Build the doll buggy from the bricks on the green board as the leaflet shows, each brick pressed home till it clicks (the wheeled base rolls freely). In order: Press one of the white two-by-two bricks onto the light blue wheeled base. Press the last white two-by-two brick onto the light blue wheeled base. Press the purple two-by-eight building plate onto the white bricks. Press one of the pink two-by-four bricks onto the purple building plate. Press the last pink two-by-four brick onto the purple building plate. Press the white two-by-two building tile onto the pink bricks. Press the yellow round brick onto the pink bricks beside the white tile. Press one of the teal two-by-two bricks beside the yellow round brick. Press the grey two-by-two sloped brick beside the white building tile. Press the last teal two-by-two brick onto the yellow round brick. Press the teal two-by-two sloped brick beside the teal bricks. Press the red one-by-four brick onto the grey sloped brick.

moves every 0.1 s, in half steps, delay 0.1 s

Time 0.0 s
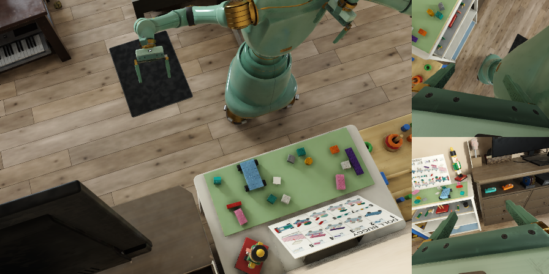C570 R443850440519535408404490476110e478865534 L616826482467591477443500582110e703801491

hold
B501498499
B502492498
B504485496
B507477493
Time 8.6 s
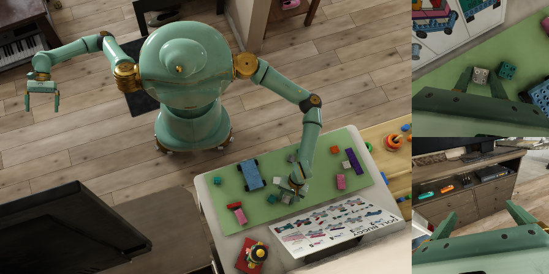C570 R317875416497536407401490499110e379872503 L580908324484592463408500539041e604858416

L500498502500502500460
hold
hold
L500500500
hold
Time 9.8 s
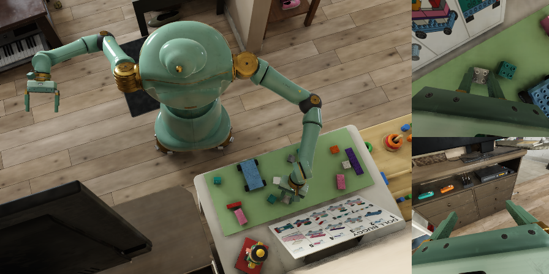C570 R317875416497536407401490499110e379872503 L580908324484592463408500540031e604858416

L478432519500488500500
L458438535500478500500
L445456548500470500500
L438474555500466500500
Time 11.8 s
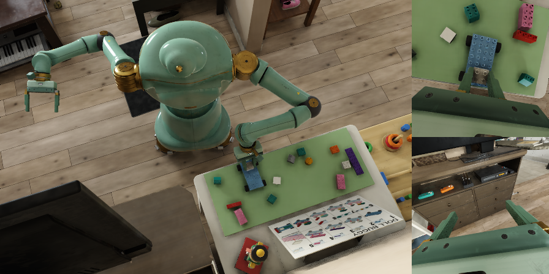C570 R317875416497536407401490499110e379872503 L542897359512591462405500470031e601852410

L500498500500500500500
hold
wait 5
L502506502
L506512501
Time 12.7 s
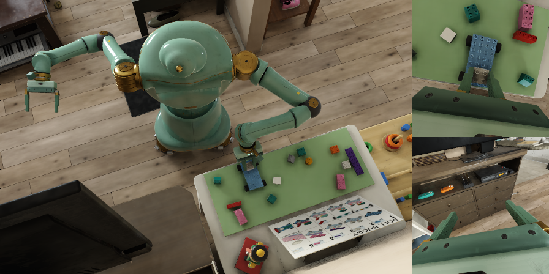C570 R317875416497536407401490499110e379872503 L542897358512592462405500469031e601852410

L506510499
hold
hold
hold
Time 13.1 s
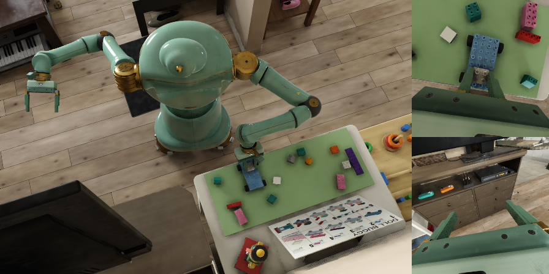C570 R317875416497536407401490499110e379872503 L543898358512591462405500469031e601853411

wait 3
L498504504
L497508506
L496512504
L498518502
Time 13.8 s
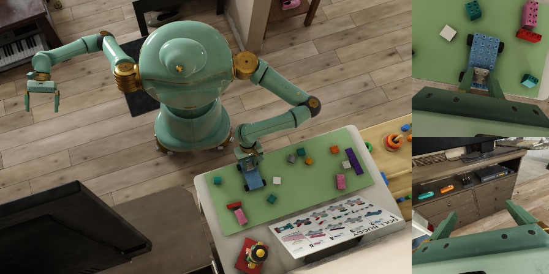C570 R317875416497535407401490499110e379872503 L543899359513591461405500469031e601854411

L500518500
L500512500504500502500
L500504500
L500496500
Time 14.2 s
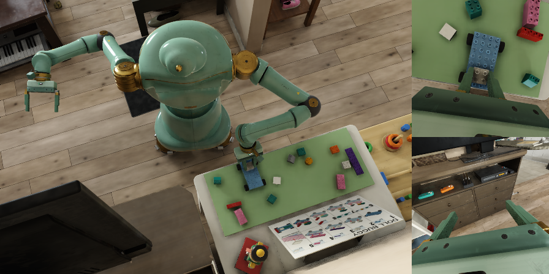C570 R317875416497535407401490499110e379872503 L542900359512592462405500469031e601854411

L500494500
R500498502 L500492500
hold
hold
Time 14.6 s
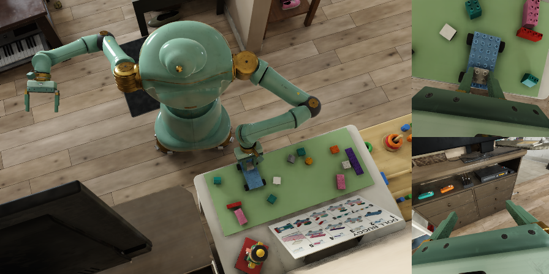C570 R317875416497535407401490499110e379872503 L542899359512592463405500469031e601854411

hold
L500512500
L500524500
L500520502
L500518502
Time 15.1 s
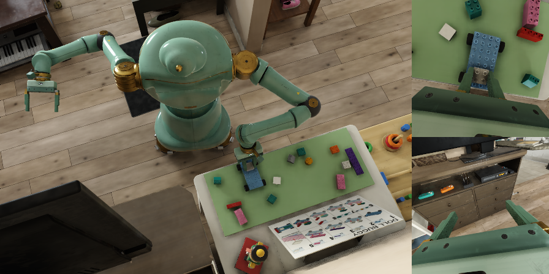C570 R317875416497535407401490499110e380872503 L542900359512592462405500469031e601854411

L500510500
L500502500502500500512
L500500500
hold
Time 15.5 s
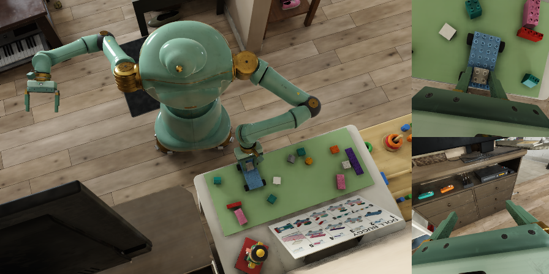C570 R317875416497536407401490499110e380872503 L542900359512592462405500469043e601854411

hold
hold
hold
L502470502
L510444501500498500500
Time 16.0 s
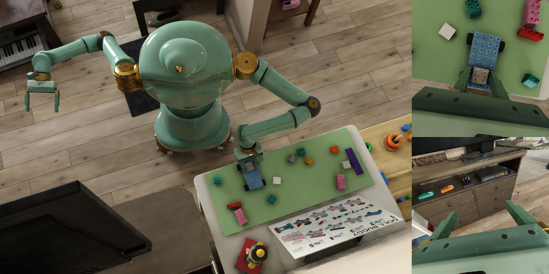C570 R317875416497536407401490499110e379872503 L542900359512592463405500469043e601854411

L538440502500486500500
L569450502500472500500
L587470504500466500500
L593486504500464498505
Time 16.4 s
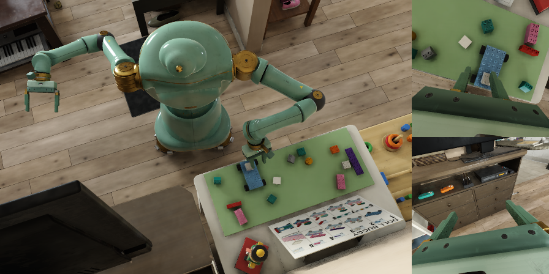C570 R317875416497535407401490499110e379872503 L553887359517592464410499456043e604848415

L593494504500464498500
L595496503498464498500
L595500505498462498500
L595502505500462498500
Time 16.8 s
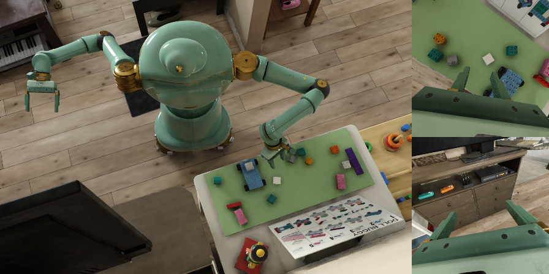C570 R317875416497535407401490499110e379872503 L574886360526592470425500434048e610846426

L593502506500464498500
L591502506500464498500
L593504506500464498500
L593506506500464498500
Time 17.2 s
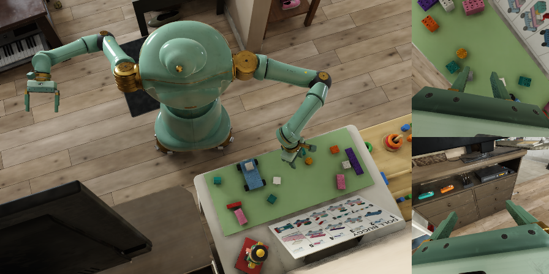C570 R317875416497535407401490499110e379872503 L594887362534592478447500415048e612846435

L593504506500464498500
L593504506500462498500
L591506506498464498500
L591506506498464496500
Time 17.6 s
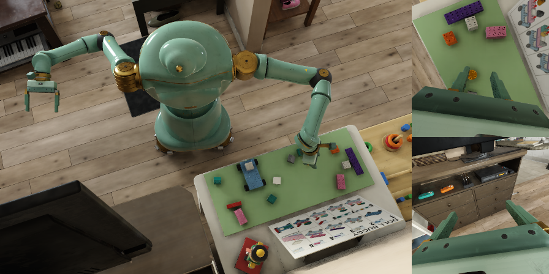C570 R317875416497535407401490499110e379872503 L615889363539591489472500404048e613846438

L591506506500464496500
L591506506500464498500
L591508506500464498500
L587508504500464498500
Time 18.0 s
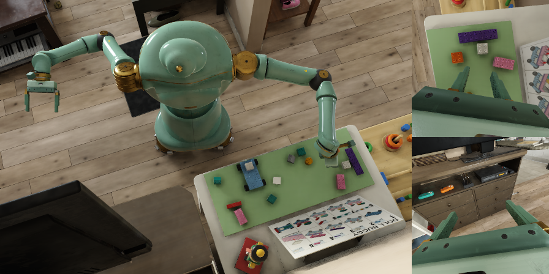C570 R317875416497535407401490499110e379872503 L635890364541591500499500400048e613846437

L577510503500468498500e493498473
L563514503500474498500
L538522502500486498500
L514528500500496498500
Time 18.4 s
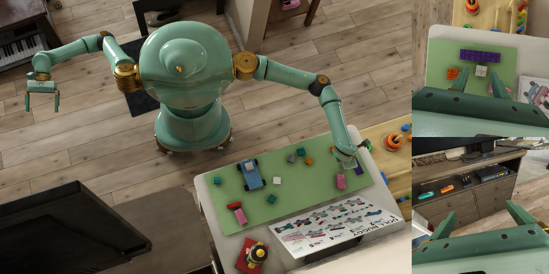C570 R318875416497535407401490499110e379872503 L651894365541591510521501402048e611846431

L502518500
hold
hold
hold
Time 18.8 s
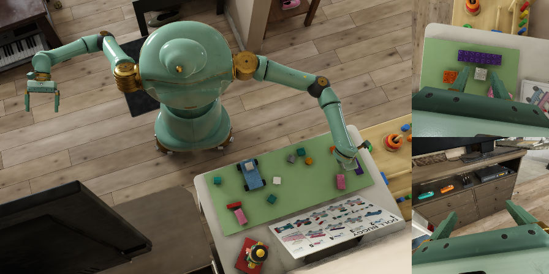C570 R317875416497536407401490499110e379872503 L651897365541591510522501402048e611848431

hold
L500512496500498500500
L499524494500496500500
L501538494
L502544496498498498500
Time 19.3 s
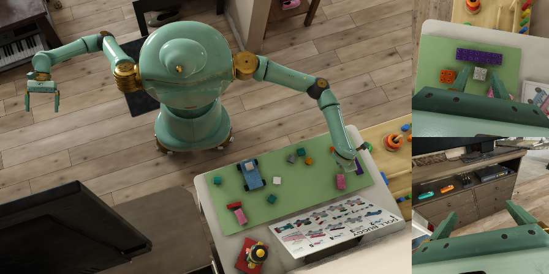C570 R317875416497536407401490499110e379872503 L651901364541591511523501403048e611849429

L500536498
L498522498
L500508500
L500502500
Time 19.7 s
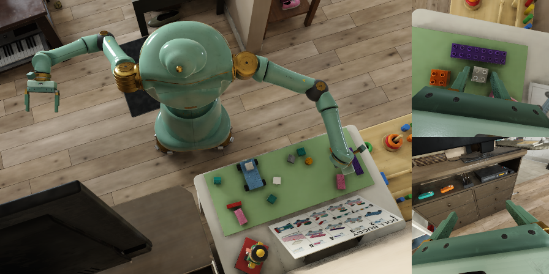C570 R317875416497536407401490499110e379872503 L651908364542590510524500403048e610852428

hold
L500500500500500500460
L500498500500500500460
L500498502500500500460
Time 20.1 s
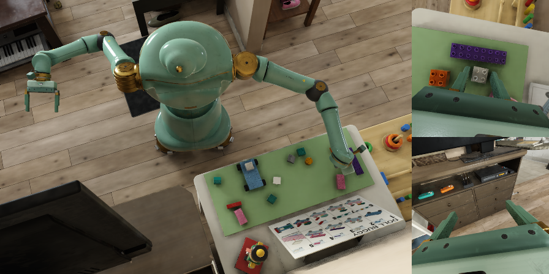C570 R317875416497536407401490499110e379872503 L652908364542590510524500403032e610852428

L500498502500500500490
L500500500500500500490
L500500500500500500490
hold
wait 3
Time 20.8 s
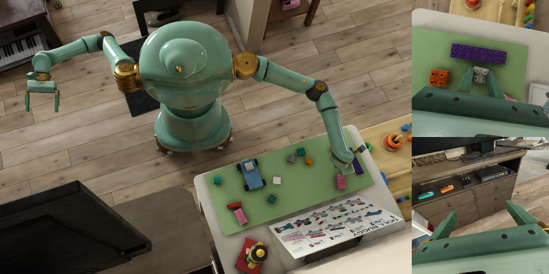C570 R317875416497536407401490499110e379872503 L652908364542590510524500403031e610852428

L496470500
L488442499500504500500
L461438494500516502500
L434450487500528502500
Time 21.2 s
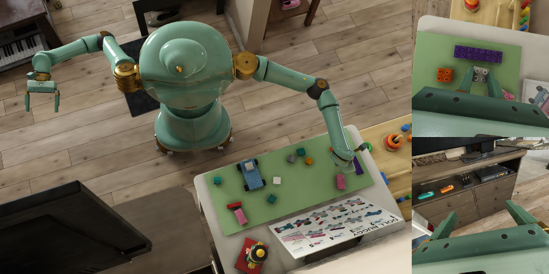C570 R317875416497535407401490499110e379872503 L649900364542590509521499402031e611850429

L420464483502534500500
L414478484502536500500
L410490484500538502500
L412492484500538502500
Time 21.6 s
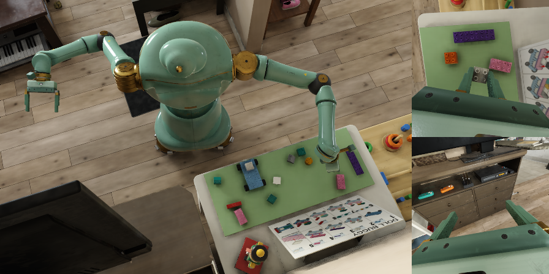C570 R317875416497536407401490499110e380872503 L632893360543590498495500400031e612847433

L411494482500536502500
L409496482500536502500
L410498484500538502500
L409498482500538500500
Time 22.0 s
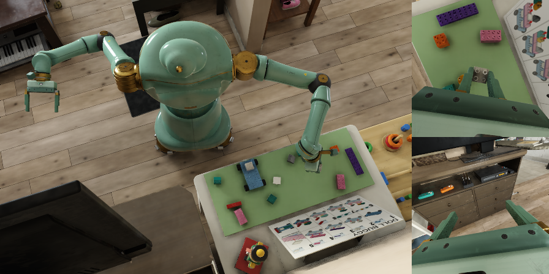C570 R317875416497536407401490499110e380872503 L613892356541590486468500405031e612847433

L409498482500538500500
L409500482502538502500
L410500484502538502500
L412498484500536500500
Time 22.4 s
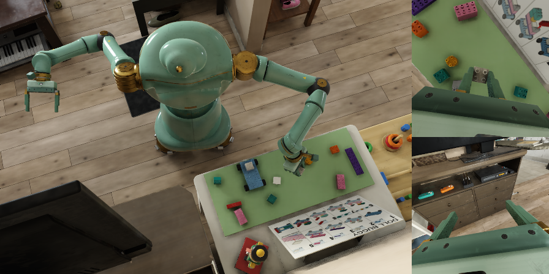C570 R317875416497536407401490499110e380872503 L593891352535590476442500418031e611848429

L410498484500536500500e486498465
L410500484500538502500
L410500484500538502500
L410502484500536502500
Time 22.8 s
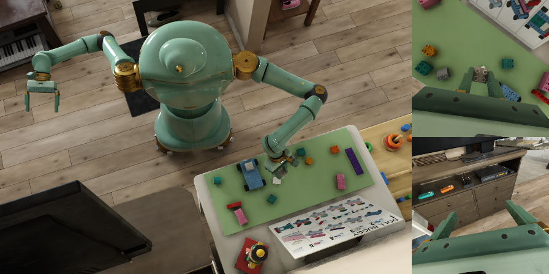C570 R317875416497536407401490499110e379872503 L573891349527590467422501438031e607848421

L410502484500536500500
L412504486500536500500
L422510489500532502500
L439518491500526502500
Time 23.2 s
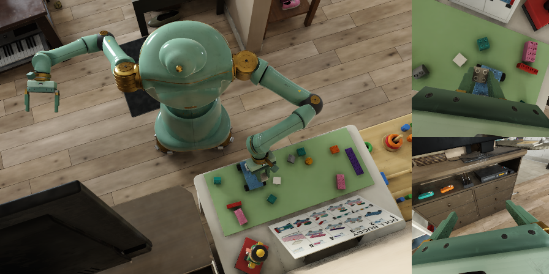C570 R317875416497536407401490499110e379872503 L554892345518591461408501460031e602850411

L465524496498516502500
L488526499
L500518502500500500500
L502506500
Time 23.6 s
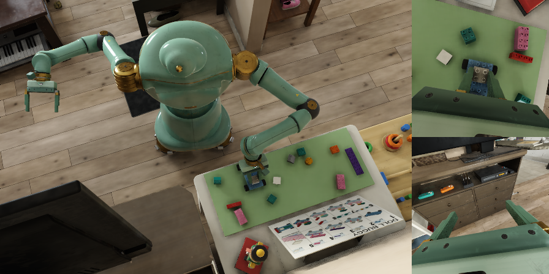C570 R318875416497536407401490499110e379872503 L547897344513590459405500470031e599853408

L500500500
hold
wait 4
L500504504
L503510506
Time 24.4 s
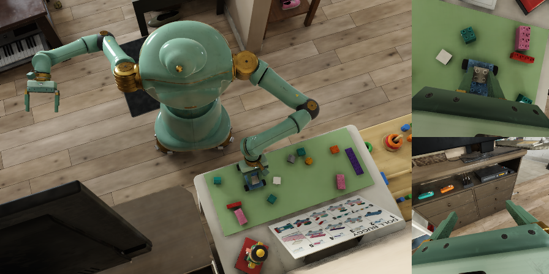C570 R317875416497536407401490499110e379872503 L547898344513591460405500469031e599854408

L500516504
L500520502
L500522500502500500500
L500520502
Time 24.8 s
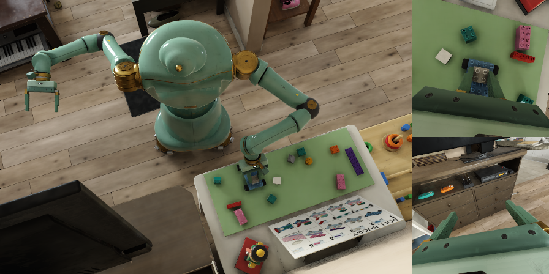C570 R317875416497535407401490499110e379872503 L547899345513590458405500469031e600854409

L500508500
L500496500
L500492500
hold
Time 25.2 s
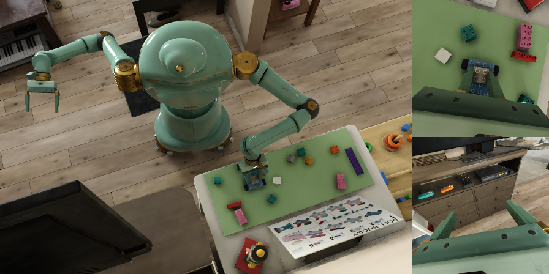C570 R317875416497536407401490499110e380872503 L547900345513590459405500469031e600855408

hold
hold
hold
L500510500
L500522500
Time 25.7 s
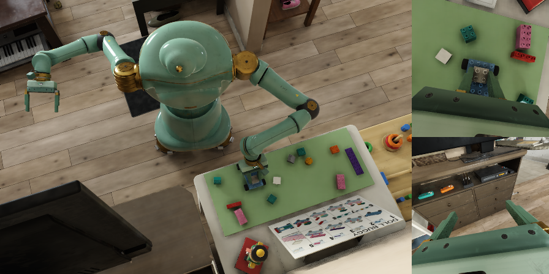C570 R317875416497536407401490499110e379872503 L547899345513590459405500469031e599854408

L500518500
L500516502504500502500
L500508502
L500500502502500502512
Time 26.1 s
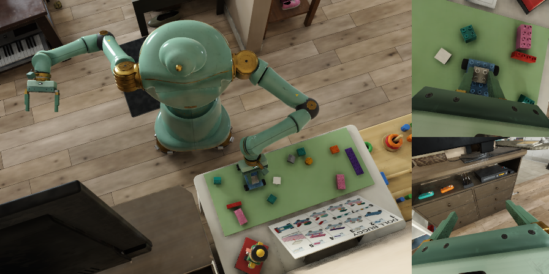C570 R317875416497535407401490499110e379872503 L547900344513590458405500469031e599855408

L500498502
hold
hold
hold
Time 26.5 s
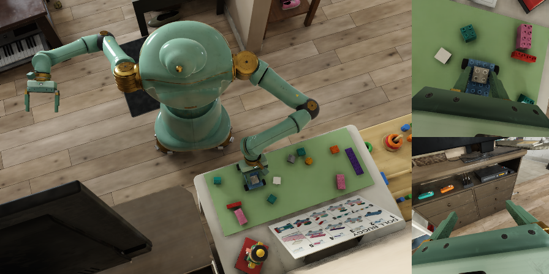C570 R317875416497536407401490499110e379872503 L547900345513590459405499469043e600855409

hold
L508472501
L523450504
L554456512
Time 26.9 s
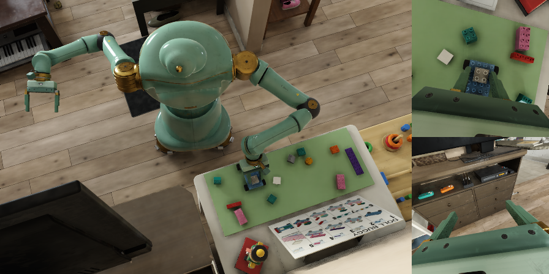C570 R317875416497536407401490499110e379872503 L548895345513590459405499469043e600854409

L587476518
L603488523
L605494522502500500505
L605498522
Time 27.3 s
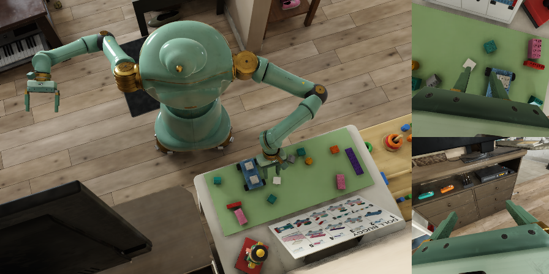C570 R318875416497535407401490499110e380872503 L567891349512590459405499469043e608850422

L605500520
L605500520
L605502522
L605502522
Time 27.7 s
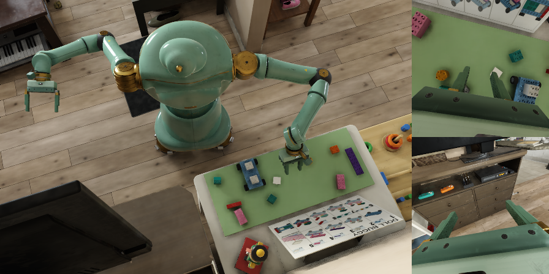C570 R317875416497535407401490499110e379872503 L590891353513591459405499469048e613847439

L605502522
L607502522
L605502520
L605504520
